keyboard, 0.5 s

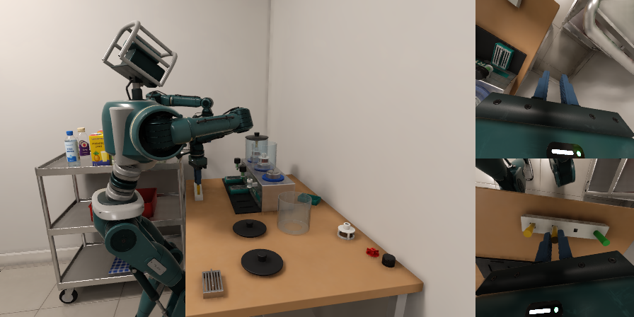R -190 435 1245, 0 100 0, -51 0 86, 13. L -171 292 1551, 0 100 -1, -50 0 87, 22. Base. Camera 504, 0 25 97, 100 0 0

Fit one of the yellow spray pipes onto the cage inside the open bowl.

R> d48 r78 w6 x5
